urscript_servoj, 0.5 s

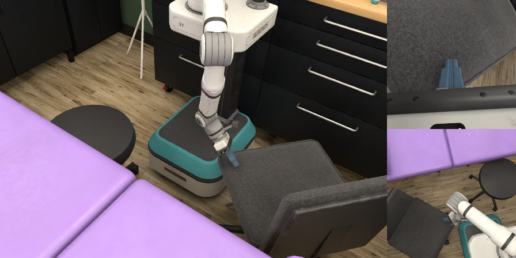R joints -37 102 100 143 62 -53, 301 333 483, 7 72 -69, 85 32 42, 0. Torso joints 543. Camera 1186 685 1562, -61 -39 -69, -57 82 4
servoj([-0.6484, 1.7749, 1.7389, 2.4914, 1.0883, -0.9276])
rq_move(255)
set_torso([0.543])

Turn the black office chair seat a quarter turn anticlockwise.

servoj([-0.6224, 1.7576, 1.5269, 2.4710, 0.9425, -0.7475])
